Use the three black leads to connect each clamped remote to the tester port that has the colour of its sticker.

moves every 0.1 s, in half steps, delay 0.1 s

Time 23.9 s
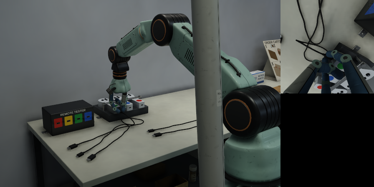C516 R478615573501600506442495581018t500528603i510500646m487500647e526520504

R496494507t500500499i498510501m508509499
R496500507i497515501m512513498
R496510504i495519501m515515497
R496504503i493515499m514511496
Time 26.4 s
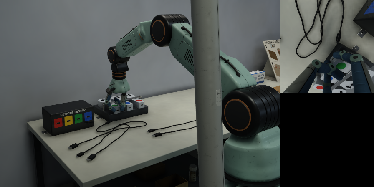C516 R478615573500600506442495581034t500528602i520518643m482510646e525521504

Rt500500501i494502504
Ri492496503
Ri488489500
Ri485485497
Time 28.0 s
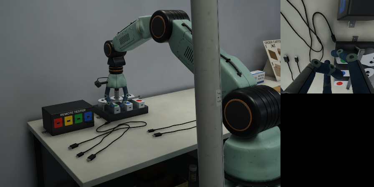C516 R474609568501600502494498600031t500528603i518510647m482510646e525517501

R465532507499550502500
R468532506499544502500
R473530504499532502500
R480524503499520502500
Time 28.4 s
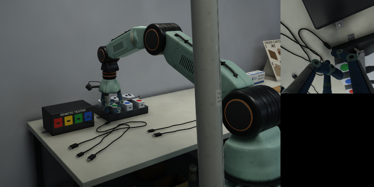C516 R467616569501600500530500595031t500528603i518510647m482510646e520528504

R488514501501510503500
hold
R500500500500500500500
hold
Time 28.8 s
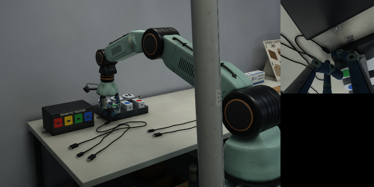C516 R465618569500600500536500593031t500528603i518510647m482510646e519531505

hold
R499498502500492500500
R499498502500484500500
R498500504500482500500
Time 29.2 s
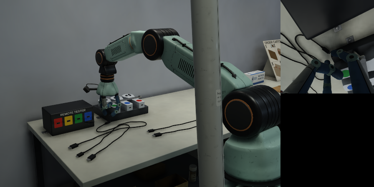C516 R465618569500600500532500595031t500528603i518510647m482510646e519532505

R498500504500484500500
hold
hold
hold
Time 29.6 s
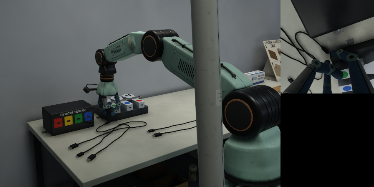C516 R465618570500600500524500597031t500528603i518510647m482510646e518533505

R501500498
R500502496
R497504492
R498506490500502500500
R497508492500504500500
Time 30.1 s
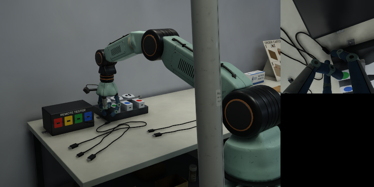C516 R465619569500600500524500597031t500528603i518510647m482510646e518532505

R497508492500506500500
R498508490500506500500
R497506492502506501500
R499508493500506500500
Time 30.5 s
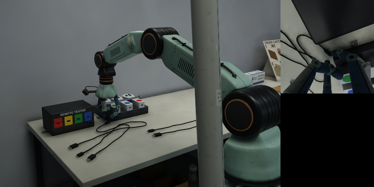C516 R464620567500600500528500596031t500528603i518510647m482510646e518531504

R499508493499506502500
R498508495499506502500
R498508495500504500500
R498510495
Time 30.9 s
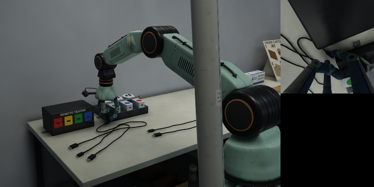C516 R464622565499600500532500595031t500528603i518510647m482510646e518530504

R500510496500502500500
R499510497
R500510500
R500510500
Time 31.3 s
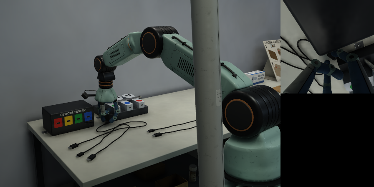C516 R464624565499600500533500594031t500528603i518510647m482510646e518530503

R500508500
R500506500
R500506500
R500506500
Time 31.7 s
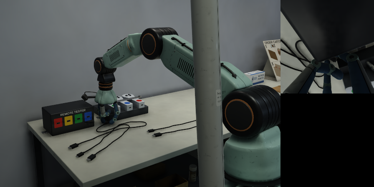C516 R463626565499600500533500594031t500528603i518510647m482510646e517531504

R500506500
R500506500
R500500500
Ri500502501m500501501
hold
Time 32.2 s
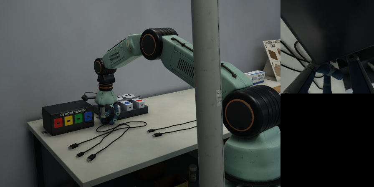C516 R463627565499600500533500594031t500528603i518510647m482510646e517531504

Ri500501500
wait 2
R502490505m499500500
R504480511
R506476514i500499500
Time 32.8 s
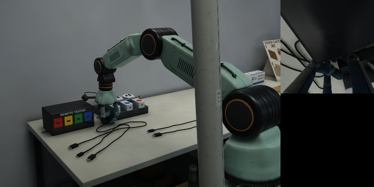C516 R464626565500600500533500594031t500528603i518511647m482511647e517531504

R506476514
R504474513
R503476513m501500500
R504486506
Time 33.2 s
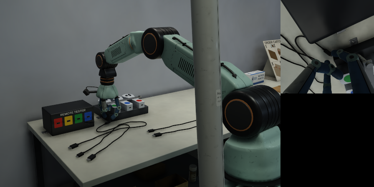C516 R465620568499600500533500594031t500528603i518510647m481511647e519531505

hold
hold
hold
hold
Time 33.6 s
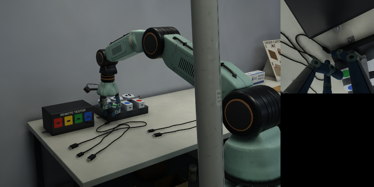C516 R465618569500600500533500594031t500528603i518510647m482511647e519531505

R499502497
R498506495
R496506494
R495506493500502500500
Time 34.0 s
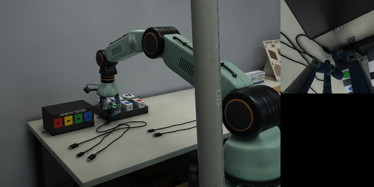C516 R465619568500600500533500594031t500528603i518510647m482510647e519530505

R497506492
R497508492
R496508494
R496508494501500498500
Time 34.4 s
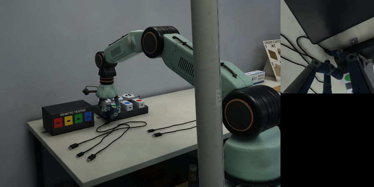C516 R464621567500600500534500594030t500528603i518510647m482510647e518530504

R498508495
R498508495
R500508496
R499508497
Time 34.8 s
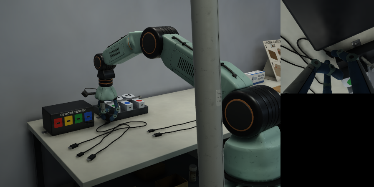C516 R464622565500600500534499594031t500528603i518510647m482510647e518530504

R499510497
R499510497
R498510499
R498510499
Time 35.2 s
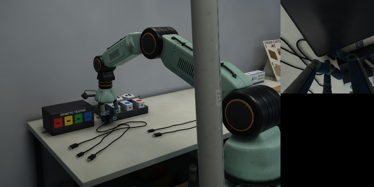C516 R464624565500600500534500594030t500528603i518510647m482510647e517531503

R500508500
R500506500
R500506500
R500506500
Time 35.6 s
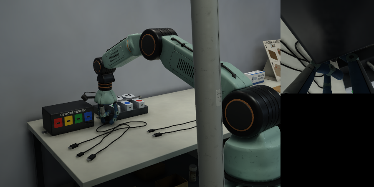C516 R463626565500600500534500594031t500528603i518510647m482510647e517532504

hold
R500500500i500501500m499500500
hold
hold
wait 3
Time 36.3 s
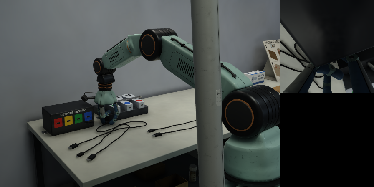C516 R463626565500600500534499594031t500528603i518511647m482510647e517532504

R504490506
R505478512
R506474514
R507476513499500502500
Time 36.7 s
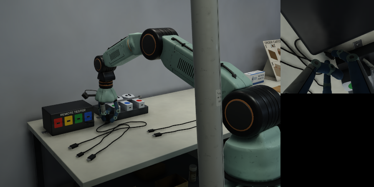C516 R464623566500600500534499594031t500528603i518511647m481510647e517531504

R505476512
R504476513
R503486508
hold
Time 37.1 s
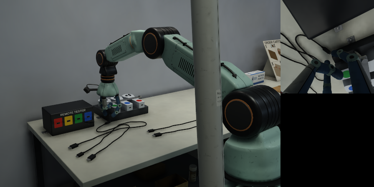C516 R465618569499600500534500594031t500528603i518511647m481510647e519531505

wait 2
R499504497
R499506493
R497506492
R495504493
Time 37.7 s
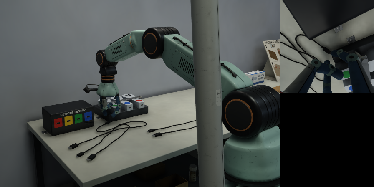C516 R465619568500600500534500594031t500528603i518511647m481510647e519530505

R496506491
R497508492
R497508492
R496508494
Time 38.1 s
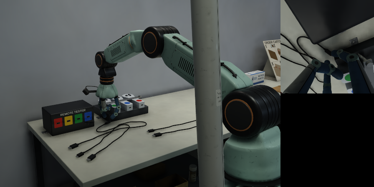C516 R464620567500600500534500594031t500528603i518511647m481510647e518530504

R498508495
R498508495
R498508495
R498510495
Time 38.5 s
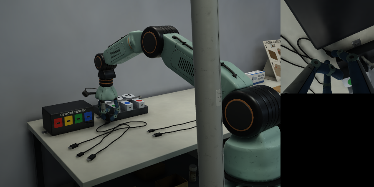C516 R464622565500600500534500594031t500528603i518511647m481510647e518530504

R499510497
R499510497
R499510497
R500510500
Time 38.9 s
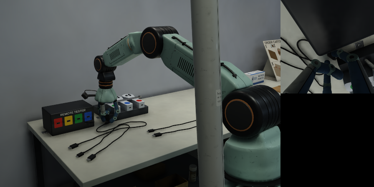C516 R464624564500600500534500594031t500528603i518511647m481510647e518530503

R500508500
R500506500
R500506500
R500506500
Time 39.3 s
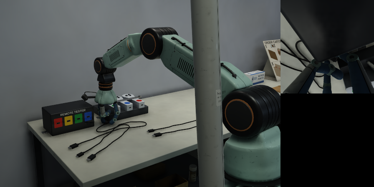C516 R463626564500600500534500594031t500528603i518511647m481510647e517531504

R500506500
R500508500m501500500
R500500500i500499500m501501500
Rm501501501
hold
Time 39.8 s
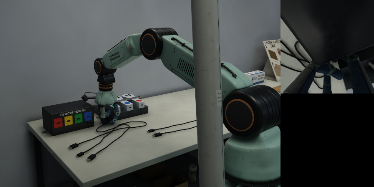C516 R464627564500600500534500594031t500528603i518511646m482510646e517531504

hold
Rm499500500
hold
R501496503m498499499
R504484509i500501500
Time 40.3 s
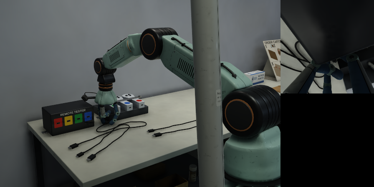C516 R464626564500600500534500594031t500528603i518510646m482511647e517531504

R504476513m499500500
R504476513499500497500m500501500
R504476513
R504476515m501500500
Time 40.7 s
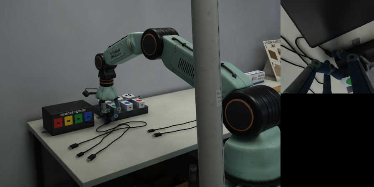C516 R465622567501600500534500594031t500528603i518511646m481510646e518531504

R504482511
R503492504
hold
hold
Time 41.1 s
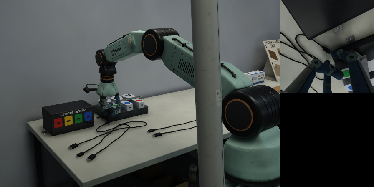C516 R465618569501600500534500594031t500528603i518511646m482510646e519532505

hold
hold
R497504496
R496506494
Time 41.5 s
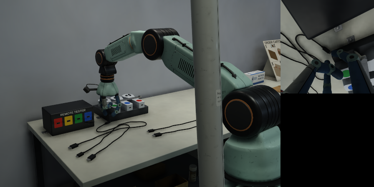C516 R465619569501600500534500594031t500528603i518511646m482510646e519532505

R497506492
R497506492
R497508492501498503500
R496508494
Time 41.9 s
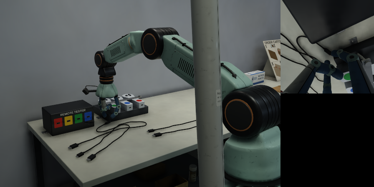C516 R464620567501600500534500594031t500528603i518511646m482510646e518531504

R499506493
R496506494
R496508494
R498510495
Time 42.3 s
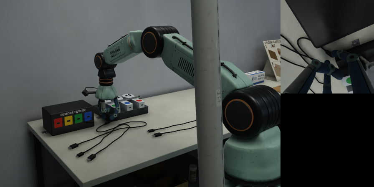C516 R464622566500600500534500594031t500528603i518511646m482510646e518530504

R500510496
R499510497
R499508497
R498508499
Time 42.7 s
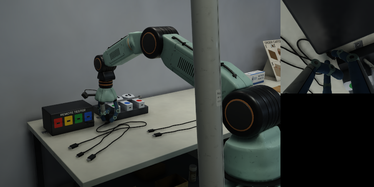C516 R464624565500600500534500594031t500528603i518511646m482510646e518530504

R498510499
R500510500
R500508500
R500506500
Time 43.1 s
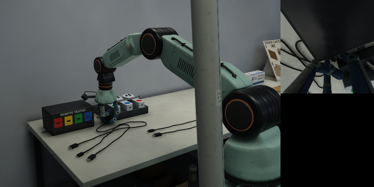C516 R463626565500600500534500594031t500528603i518511646m482510646e517531504

R500506500
hold
R500504500
R500506500i500499501
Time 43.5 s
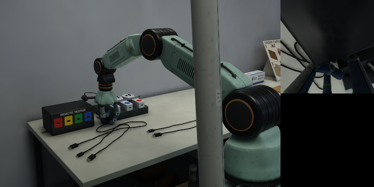C516 R463627565499600500534500594031t500528603i518511646m482510646e517532504

R500500500i501499501m500500501
Rm500501501
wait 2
Ri501500500
hold
